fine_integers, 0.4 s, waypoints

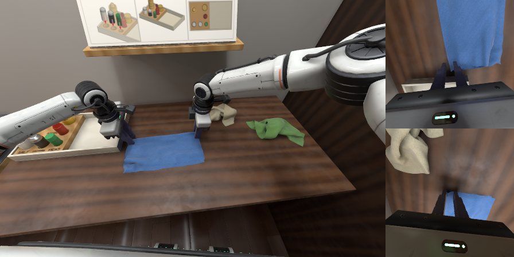R 547 7 820, 12 9 -99, -98 -16 -14, 23. L 500 290 818, 15 -5 -99, -98 -16 -14, 23. Base. Head 3 49. Camera 148 4 1304, 66 3 -75, 5 -100 0
54693,664,81980,-22848,19268,-519,2281,50003,28975,81821,-23393,19942,-2268,2290,0,0,0,519,8498

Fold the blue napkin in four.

56123,930,81877,-22817,19192,-467,3354,51404,29220,81830,-23369,19916,-2276,3352,-14,-48,-10,504,8475
